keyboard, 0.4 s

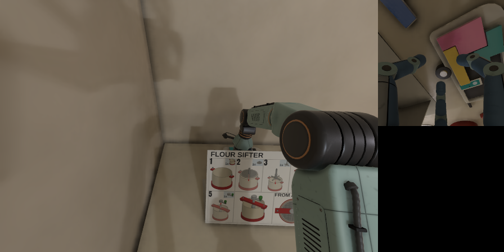R 266 558 473, 0 100 -1, 84 0 54, 56, tips 0 -36 147, 31 18 147, -31 18 146. Base. Camera 628, 0 60 80, 100 0 0

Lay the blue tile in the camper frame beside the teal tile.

> a92 s25 k2 q6
